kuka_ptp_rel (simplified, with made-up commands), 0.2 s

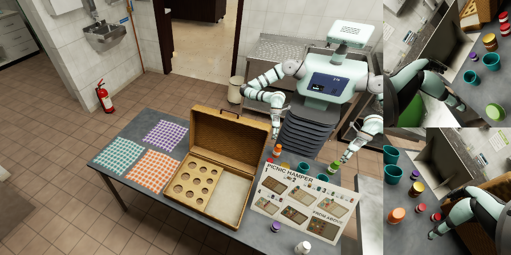R joints 32 52 -29 129 75 -103 73, 424 -188 1042, 0 0 -100, 96 29 0, 81, tips 13 -10 103, 18 89 104, 3 90 105. L joints 32 53 -28 129 75 -101 72, 425 191 1043, 0 0 -100, -95 30 0, 81, tips 13 10 103, 18 -89 104, 3 -89 105. Torso joints 348. Base. Camera 1397 -159 1944, -60 -38 -70, -50 87 -5

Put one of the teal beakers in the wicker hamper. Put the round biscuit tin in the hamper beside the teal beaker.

R: PTP_REL {A1 0.54, A2 -1.55, A3 -1.16, A4 -1.35, A5 -1.45, A6 0.14, A7 -0.24}
L: PTP_REL {A1 -0.08, A2 -0.97, A3 -0.56, A4 -1.21, A5 -1.31, A6 0.72, A7 -0.92}
